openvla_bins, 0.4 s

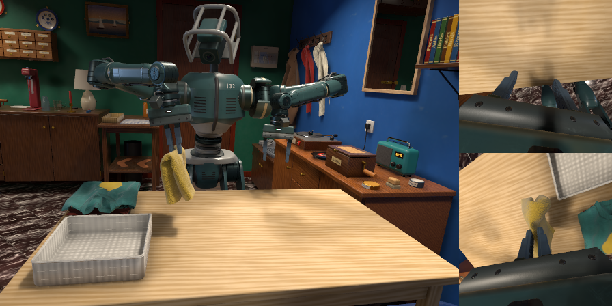R -149 -8 838, 13 98 14, -99 13 -3, 9. L 172 18 1117, -7 99 11, -99 -9 15, 71. Base. Camera 1229, 5 -97 -23

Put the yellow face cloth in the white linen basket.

128 128 128 128 128 128 13 128 128 128 128 128 128 164 132 89 145
